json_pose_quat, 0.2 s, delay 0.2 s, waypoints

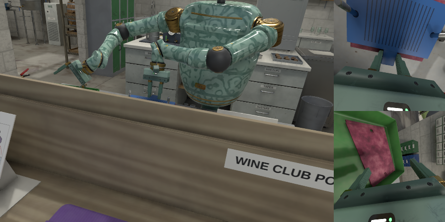R 548 -534 98, 58 -58 -57, 27 -53 81, 110. L 364 -113 101, 16 6 -99, 36 -93 1, 36. Base. Camera 1197 554 527, -74 -52 -42, -60 80 7
{"right": {"position": [0.548, -0.534, 0.098], "rotation": [0.408, 0.847, 0.262, 0.218], "gripper": 0.110}, "left": {"position": [0.364, -0.113, 0.101], "rotation": [0.013, -0.980, -0.181, -0.085], "gripper": 0.036}, "base": [0.000, 0.000, 0.000]}

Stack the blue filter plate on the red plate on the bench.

{"right": {"position": [0.548, -0.533, 0.099], "rotation": [0.409, 0.847, 0.261, 0.219]}, "left": {"position": [0.364, -0.113, 0.129], "rotation": [0.010, -0.980, -0.182, -0.086], "gripper": 0.025}, "base": [0.001, 0.000, 0.000]}
